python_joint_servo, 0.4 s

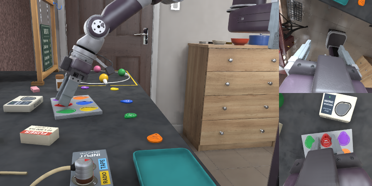R joints -5 94 -1 32 5 27 -8, 716 -118 28, 45 8 -89, 16 -99 -1, 39. L joints 18 18 22 117 0 23 -18, 361 288 203, 0 0 -100, 0 -100 0, 94. Torso joints 790. Camera 704 541 207, -30 -92 -24, -95 31 2
right.servo_j([-0.094, 1.649, -0.013, 0.551, 0.086, 0.476, -0.132])
right.gripper.move(0.039)
left.servo_j([0.320, 0.313, 0.389, 2.040, 0.001, 0.400, -0.322])
left.gripper.move(0.094)
torso.move(0.790)

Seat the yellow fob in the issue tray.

right.servo_j([-0.088, 1.629, -0.008, 0.565, 0.098, 0.486, -0.164])
right.gripper.move(0.038)
